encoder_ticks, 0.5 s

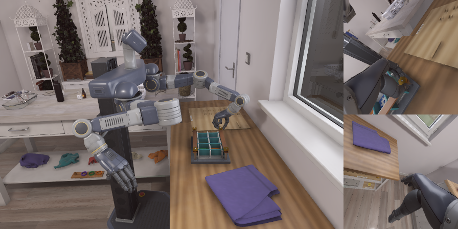R joints 45 103 89 111 -77 -114 -135, 140 -527 202, 0 0 -100, 96 -27 0, 96, tips 15 -12 123, 21 106 124, 4 106 125, -13 107 122, -28 104 102. L joints 7 89 -112 38 114 -115 -169, 512 160 92, -4 2 -100, 94 -33 -5, 18, tips 19 -30 124, 24 -63 124, 6 -62 124, -10 -43 56, -22 -42 51. Torso joints 526. Base. Camera 474 -1163 755, -18 90 -40, 98 17 -5
2556,3215,3061,3307,1175,747,515,96,15,-12,123,21,106,124,4,106,125,-13,107,122,-28,104,102,2127,3066,779,2481,3343,735,121,18,19,-30,124,24,-63,124,6,-62,124,-10,-43,56,-22,-42,51,526,0,0,2048

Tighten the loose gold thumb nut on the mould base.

2555,3216,3059,3308,1174,746,515,96,15,-12,123,21,106,124,4,106,125,-13,107,122,-28,104,102,2210,3047,841,2478,3453,786,404,27,19,-25,123,24,-67,125,6,-68,125,-10,-43,56,-22,-42,51,526,0,0,2048
